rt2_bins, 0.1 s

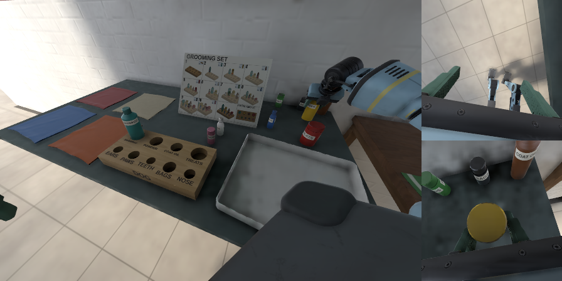R 428 -781 93, 29 -47 -83, -84 -55 1, 47. L 472 214 180, 0 0 -100, 0 -100 0, 110. Base. Head -35 41. Camera 217 -49 403, 61 -44 -66, -58 -81 0

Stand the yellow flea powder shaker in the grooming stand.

0 128 135 141 128 128 128 156 128 128 128 128 128 128 0 128 128 128 128 128
